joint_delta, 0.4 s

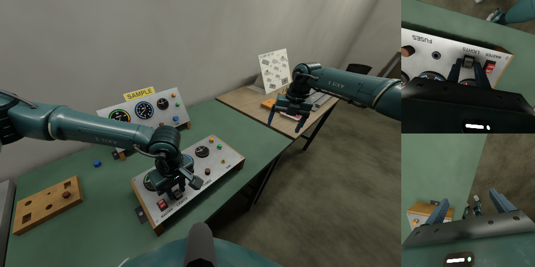R joints 97 39 -103 58 -80 86 -139, 591 -334 165, -1 0 -100, -39 -92 0, 94. L joints 96 29 -108 120 -94 74 129, 350 75 96, 1 -1 -100, -63 77 -1, 31. Torso joints 450. Base. Head 0 40. Camera 115 0 527, 77 0 -64, 0 -100 0

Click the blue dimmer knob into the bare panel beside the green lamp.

R500500500500500500501500 L529602514501539524396511 B500500500
